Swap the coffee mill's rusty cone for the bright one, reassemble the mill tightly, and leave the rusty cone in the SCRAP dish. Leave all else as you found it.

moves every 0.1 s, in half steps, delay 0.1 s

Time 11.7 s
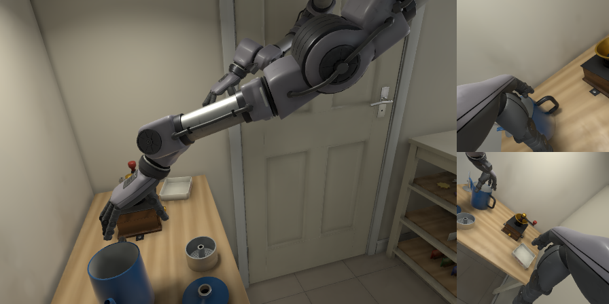C525 R491561475500600500403500475096t515488623i526605624m505606625r484606622l460602603e580490525 L442592373500600500597500525096t515512623i526395624m505394625r484394622l460398603e536507355

hold
R515506493 L497492484500496500500
R542516483 L491482463500492500500
R570526469 L491472435500486500500
R585532463 L489466417500482500500
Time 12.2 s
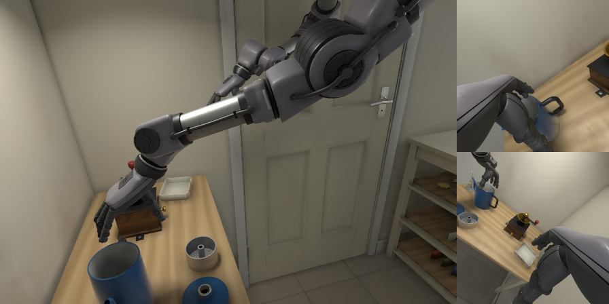C525 R498564472500600500403500475096t515488623i526605624m505606625r484606622l460602603e590496520 L440589366500600500595500530096t515512623i526395624m505394625r484394622l460398603e538510353

R592536459 L492462408500480500500
R594538457 L495462405500480500500
R596538459 L499464405500478500500
R594536459 L508470405498476500500
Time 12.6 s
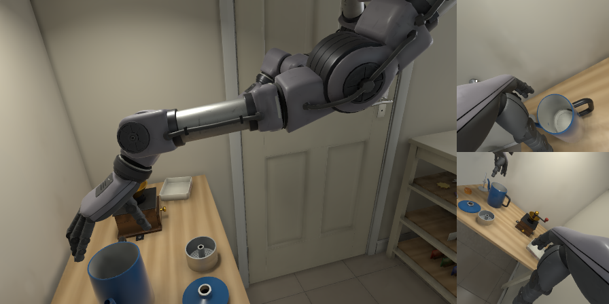C525 R518571464500600500403500475096t515488623i526605624m505606625r484606622l460602603e616506498 L439581347500600501590499544096t515512623i526395624m505394625r484394622l460398603e541514346

R594536459 L514472406498476500500
R594536459 L522478407500476500500
R589534462 L530480407500476500500
R576530468 L539486412500474500500
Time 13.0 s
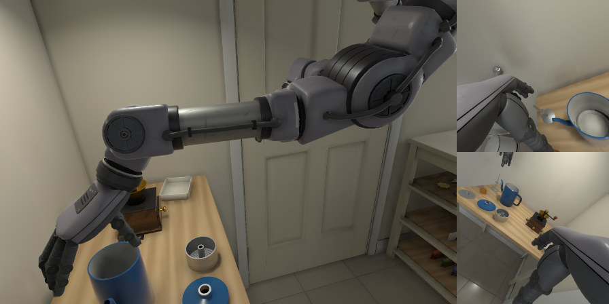C525 R536578456500600500403500475096t515488623i526605624m505606625r484606622l460602603e635504472 L443576327500600501581500559096t515512623i526395624m505394625r484394622l460398603e546518339

R551520479 L543490421500476498500
R523508490 L540496436498480498500
L527498459498488500500
hold
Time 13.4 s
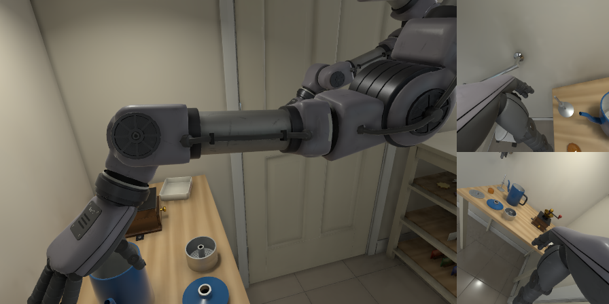C525 R543581453500600500403500475096t515488623i526605624m505606625r484606622l460602603e640500463 L451575314500600500572500570096t515512623i526395624m505394625r484394622l460398603e552522333

hold
R498500500 L498498502
hold
L500500500
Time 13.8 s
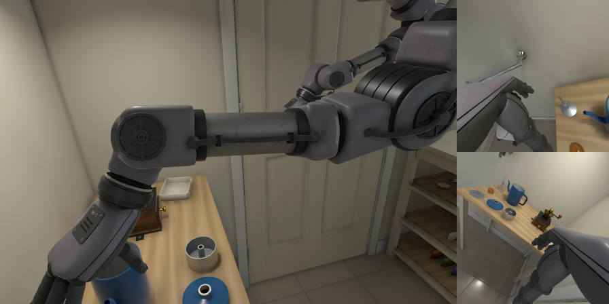C525 R543581453500600500403500475096t515488623i526605624m505606625r484606622l460602603e640501463 L452574314500600500572500570096t515512623i526395624m505394625r484394622l460398603e552522333

L500502498500498500500
L503502493498496500500
L507504483496492503500
L515510469495488505500
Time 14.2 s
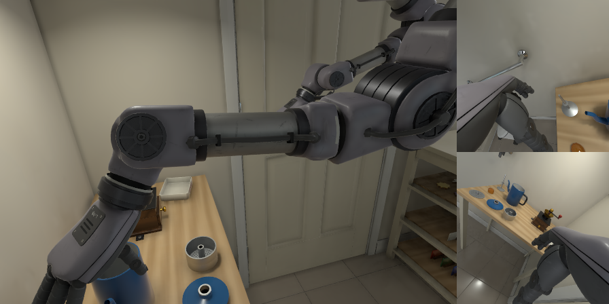C525 R543581453500600500403500475096t515488623i526605624m505606625r484606622l460602603e640501463 L452575312499600499570501572096t515512623i526395624m505394625r484394622l460398603e553522333

L521512456491482508500
L527514445487476508500
L533514433486472513500
L539512422482470515500
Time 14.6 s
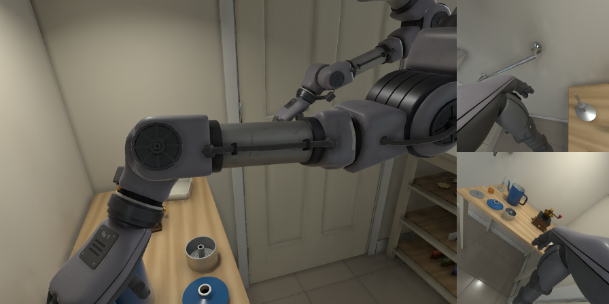C525 R543581453500600500403500475096t515488623i526605624m505606625r484606622l460602603e640501463 L457578300494599491557511582096t515512623i526395624m505394625r484394622l460398603e558525331

L546510415479470520500
L553504407476468525500
L558496402473468529500
L563486397469470532500
